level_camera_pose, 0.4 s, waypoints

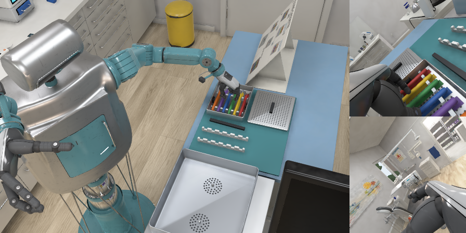R -271 527 344, 95 10 -30, -31 11 -94, 96, tips 15 -12 123, 21 106 124, 4 106 125. L 145 1172 1127, 0 100 0, -93 0 36, 20, tips 15 -22 124, 15 -71 125, 6 -44 74. Base. Camera 1233, -7 75 66, 100 9 0
R432632336595510470469511406096t500500500i500500500m500500500 L536793532500600500407500536020t500500500i500500500m500500500 B500500500

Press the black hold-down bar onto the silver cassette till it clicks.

L536799532500600500407501536020m500500499
